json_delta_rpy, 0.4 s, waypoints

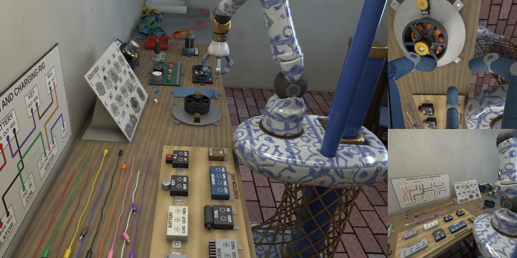R 283 -298 195, 1 0 -100, -86 51 -1, 50, tips 0 -33 134, 29 16 134, -29 17 134. Base. Camera 414 1062 743, -3 -86 -52, -100 0 5

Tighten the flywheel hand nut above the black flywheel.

{"arm": {"position": {"x": -8.2, "y": 0.2, "z": 7.7}, "rotation": {"roll": 0.1, "pitch": 0.4, "yaw": -0.5}, "grip": 0.36, "thumb": {"thumb_x": 0.0, "thumb_y": 0.3, "thumb_z": -0.3}, "index": {"index_x": 0.3, "index_y": 0.4, "index_z": 0.2}, "middle": {"middle_x": -0.4, "middle_y": 0.1, "middle_z": 0.1}}, "base": {"forward": 0.0, "left": 0.1, "turn_left": 0.0}}
